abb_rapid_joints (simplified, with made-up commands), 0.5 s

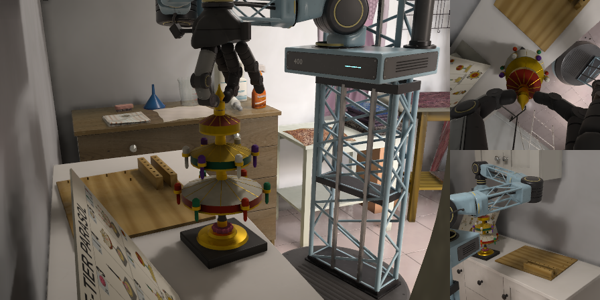R joints 29 88 101 102 -86 99 -131, 691 218 1113, 0 1 -100, -91 -41 -1, 29, tips 0 -27 158, 30 124 157, 0 25 160, -30 124 157. Torso joints 637. Base. Camera 1204 898 1283, -58 -76 -30, -79 61 -2
MoveAbsJ [29.1,87.6,100.8,101.5,-85.5,99.4,-131.3], v10, fine, tool0;
g_MoveTo 29.1;
Set_thumb [0.0,-27.4,157.9];
Set_index [30.3,124.4,156.8];
Set_middle [0.0,25.0,159.8];
Set_ring [-30.3,124.2,156.8];
Set_torso [637.1];
Set_base [0.0,0.0,0.0];

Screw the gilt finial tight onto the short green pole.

MoveAbsJ [29.1,88.5,101.1,101.4,-86.1,99.8,-162.1], v10, fine, tool0;
g_MoveTo 29.3;
Set_thumb [0.0,-27.2,158.0];
Set_index [30.3,123.6,157.2];
Set_middle [0.0,24.4,160.1];
Set_ring [-30.3,124.5,156.6];
Set_torso [640.8];
Set_base [-0.1,0.0,0.0];
